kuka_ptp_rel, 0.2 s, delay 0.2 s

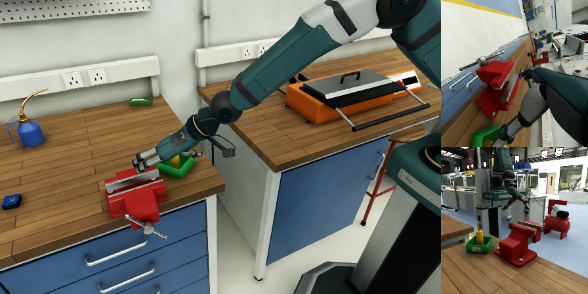R joints 32 41 94 -3 -40, 633 -364 1014, 4 -49 -87, 100 -1 5, 96, tips 15 -36 106, 21 130 107, 4 131 108. Torso joints 703. Camera 768 220 1494, -36 -73 -59, -90 44 0

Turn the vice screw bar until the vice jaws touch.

PTP_REL {A1 -3.72, A2 5.03, A3 0.33, A4 -6.80, A5 -12.13}
